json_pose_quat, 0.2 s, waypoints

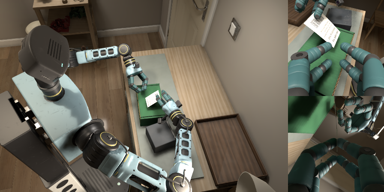R 491 -95 179, 28 95 -16, -52 29 80, 0, tips 19 -4 131, 19 8 131, -19 7 131, -19 -4 131. L 447 14 154, -19 -84 -52, -98 19 6, 14, tips 19 15 131, 19 -15 131, -19 -15 131, -19 15 131. Base. Camera -6 -526 1086, 38 43 -82, 77 -64 2
{"right": {"position": [0.491, -0.095, 0.179], "rotation": [0.283, -0.126, 0.753, 0.581], "gripper": 0.000, "thumb": [0.019, -0.004, 0.131], "index": [0.019, 0.008, 0.131], "middle": [-0.019, 0.007, 0.131], "ring": [-0.019, -0.004, 0.131]}, "left": {"position": [0.447, 0.014, 0.154], "rotation": [0.394, 0.566, -0.662, 0.294], "gripper": 0.014, "thumb": [0.019, 0.015, 0.131], "index": [0.019, -0.015, 0.131], "middle": [-0.019, -0.015, 0.131], "ring": [-0.019, 0.015, 0.131]}, "base": [0.000, 0.000, 0.000]}

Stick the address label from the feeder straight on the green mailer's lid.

{"right": {"position": [0.491, -0.065, 0.170], "rotation": [0.318, -0.123, 0.758, 0.556], "thumb": [0.019, 0.006, 0.127], "index": [0.019, -0.009, 0.123], "middle": [-0.019, -0.006, 0.124], "ring": [-0.019, 0.010, 0.124]}, "left": {"position": [0.447, 0.014, 0.155], "rotation": [0.390, 0.568, -0.663, 0.294]}}
